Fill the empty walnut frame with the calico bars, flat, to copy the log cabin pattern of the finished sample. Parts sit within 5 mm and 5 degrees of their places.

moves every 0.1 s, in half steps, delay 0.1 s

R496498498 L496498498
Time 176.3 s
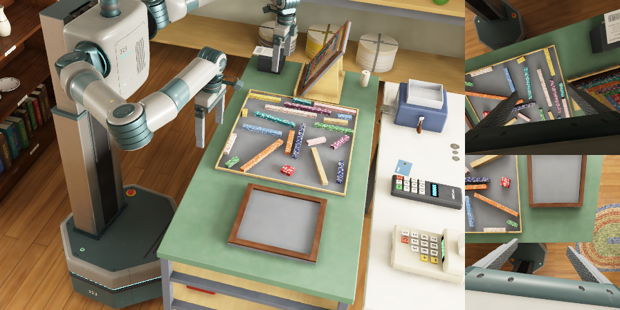C540 R494769599500600500461500408128e444712532 L559776729500600500539500592128e514720800

B501499496
B503497484
B507494468
L498496495 B510490452
B513487440
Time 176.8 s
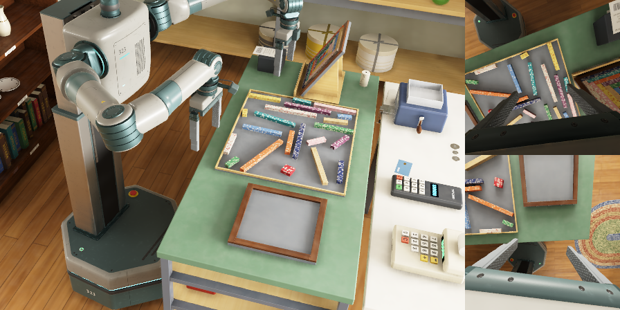C540 R490768592500600499455499410128e438712528 L563776717500600499545501590128e520720794

B514485431
B515484426
B515484425
B514485428
R498498504 B513487434
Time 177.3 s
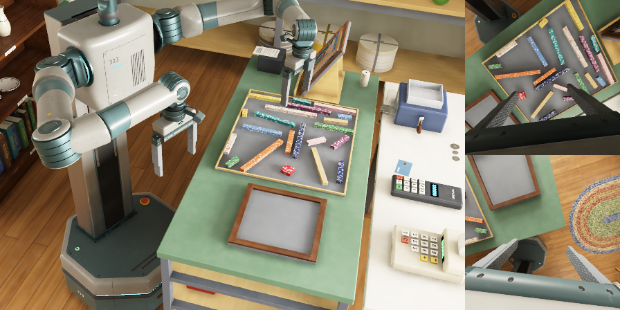C540 R467769560500600500435500424128e402712512 L569776663500600500565500576128e546720750

B511489445
B509491458
B505494474
hold
hold
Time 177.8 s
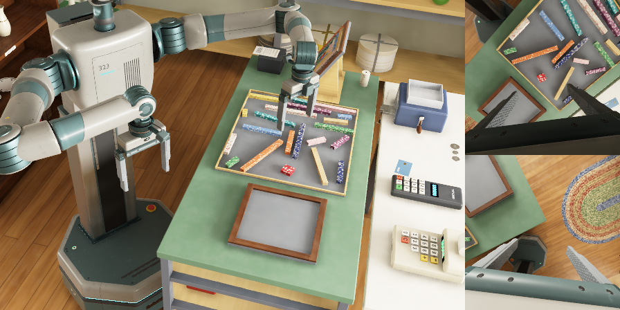C540 R449769543500600500424500435128e375712506 L566776630500600501576500565128e558720715

hold
hold
hold
hold
hold
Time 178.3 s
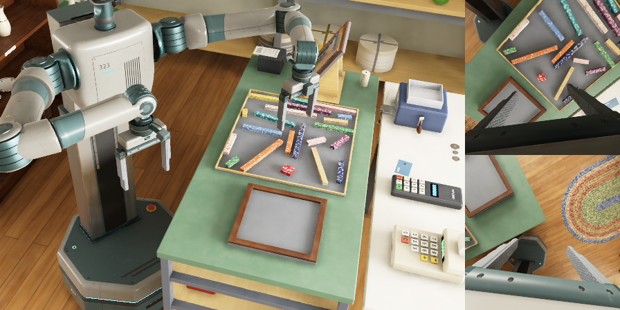C540 R450769544500600500424500435128e375712506 L566776631500600500576500565128e558720715

hold
hold
hold
hold
R483498485500506500500 L488498505500492500500
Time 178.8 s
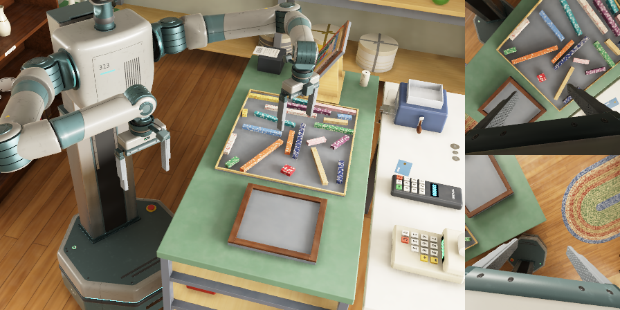C540 R450769544500600500424500435128e375712506 L566776631500600500576500565128e558720715

R468498466500512500500 L477500511500484500500
R442498441500520500500 L464502518500478500500
R422498424500528500500 L458506521500474500460
R407500414500532500500 L452512523500466500460
R400500413500534500500e378512505 L454518524500460500460
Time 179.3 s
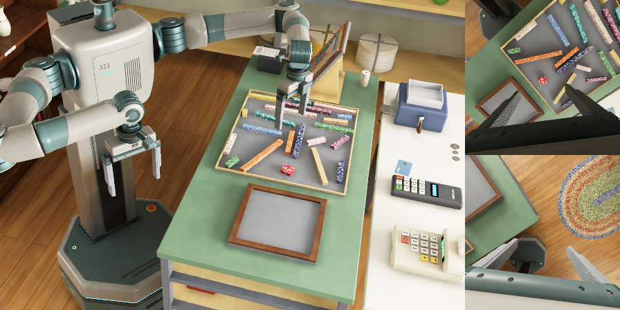C540 R441769535500600500417500444128e365713505 L561777633500600500568500574101e557721717

R396500418500534500500 L454524524500454500460
R393498423498534499500 L457528523500452500460
R388498429500534500500 L460532522500452500481
R389498437499534502500 L462534521500452500500
R401498447499530502500 L465538520500454500500
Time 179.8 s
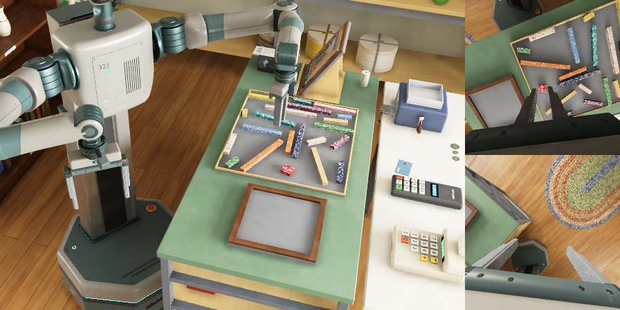C540 R421769518500600501406501466128e340716508 L553782638500600500541500591029e556723722

R421498462499524502500 L467540517500454500500
R451498477 L469542516499452502500
L472544515499452502500
R492500498 L474546516499452502500
L477548515500452500500
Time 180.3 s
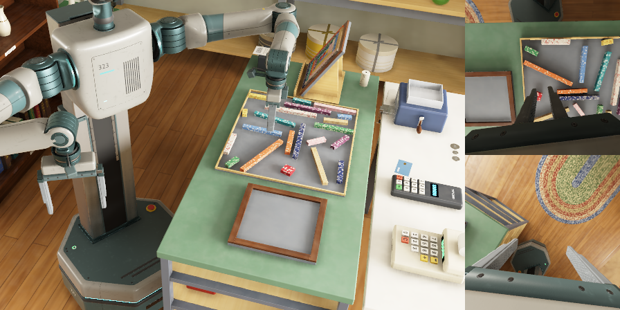C540 R408769512500600501402500478128e325719512 L546791641500600500508500600029e555726725

L478548513500452500500e498510504
L478548511500452500500e498506504
L481550511500452500500
L484550510500452500500
L485550508500452500500
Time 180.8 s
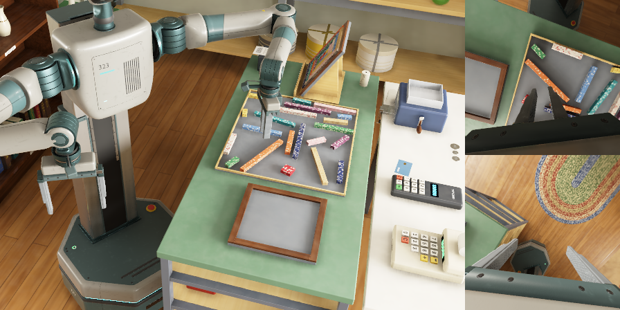C540 R408769512499600500402500478128e325719512 L542801643500600500475500597029e555728727

L487552509500454500500
L487552507500454500500
L490552506500454500500
L491552504500452500500
L493552505500452500500
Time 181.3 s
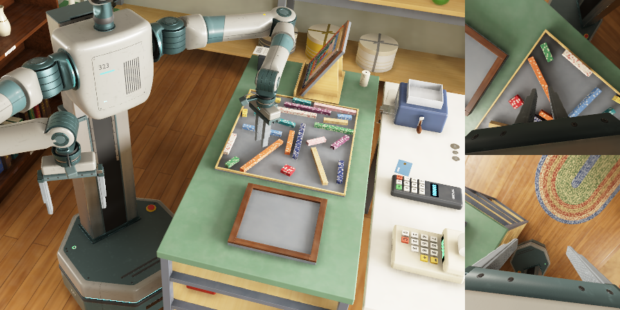C540 R408769512499600500402500478128e325719512 L540812644500600500445500583029e555731727

L494550504498456499500
L494544504498464499500
L497536501498476499500
L497528501
L499516502
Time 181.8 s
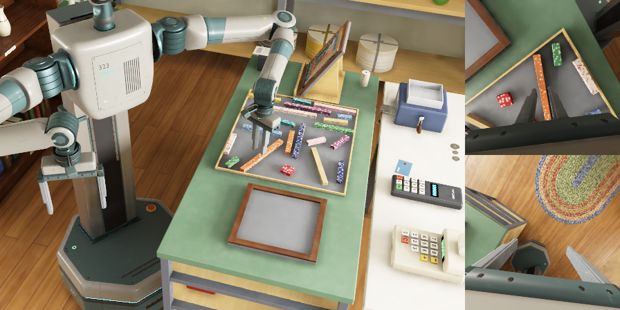C540 R408769512499600500402500478128e325719512 L539822645500600500425500566029e555735726

hold
hold
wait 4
R497496501 L497498501
R496496503 L497496501
hold
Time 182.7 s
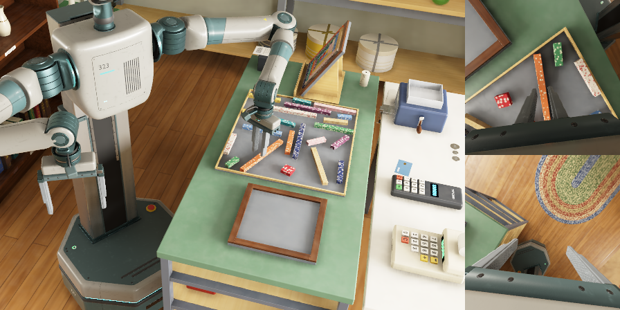C540 R408769512499600500402500478128e325719512 L539823645500600500424500565029e555736726

hold
hold
hold
L499514502
L498530504
L498538504
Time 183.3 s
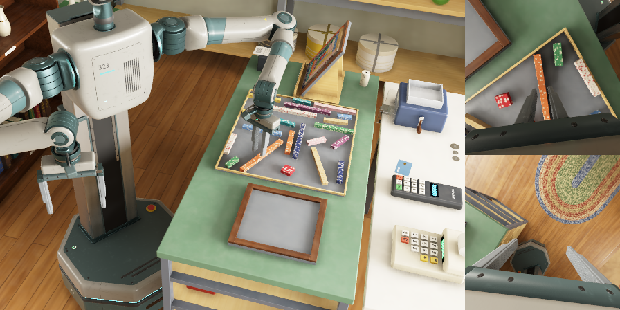C540 R408769512499600500402500478128e325719512 L539823645500600500424500565029e555736726

L499532502
L499520502
hold
L499502502
hold
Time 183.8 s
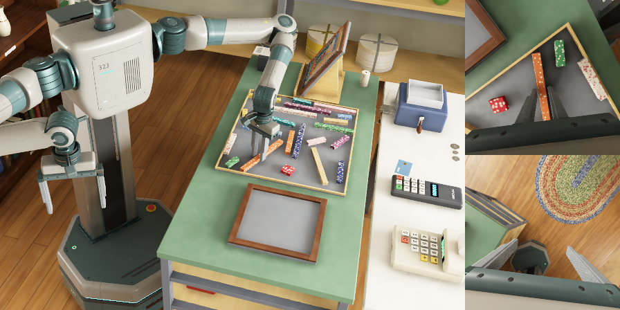C540 R408769512499600500402500478128e325719512 L539829645500600500424500565029e555738725

L499498502500500500471
hold
hold
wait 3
L499482502
L500464500
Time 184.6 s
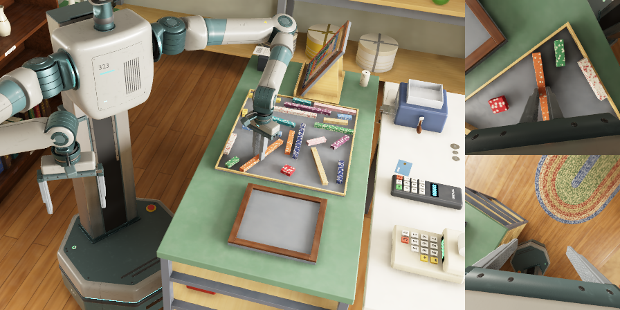C540 R408769512499600500402500478128e325719512 L539830645500600500424500565018e555738725

L511446501e499478506
L525436499e499472506
Re500494500 L553432498500508500500
L581434494500518500500
L606444491500530500500
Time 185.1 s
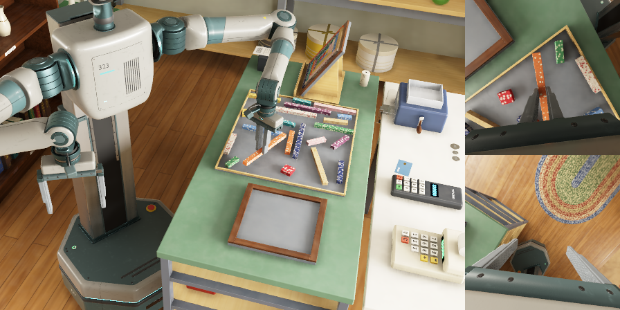C540 R408769512499600500402500478128e325719512 L543820645500600500425500566018e555734727

L621458487501540498500
L628470478499544497500
L628482469500546496500
L624490455500548496500
L612494438500548496500
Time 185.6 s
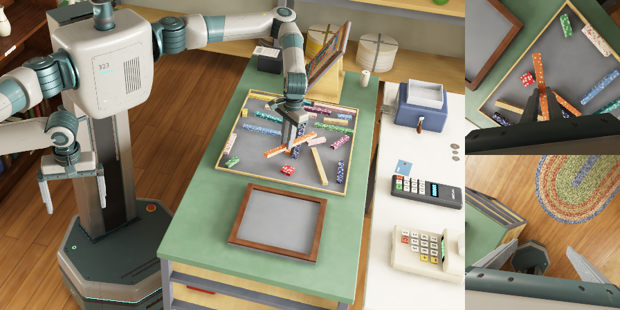C540 R408769512499600500402500478128e325718512 L566812642500600500444500583018e555731725

L585496413500548496500
L550498393500548496500e525498385
L504498381500548496500e520498380
L465500379500548496500e515496387
L435502384499548497500
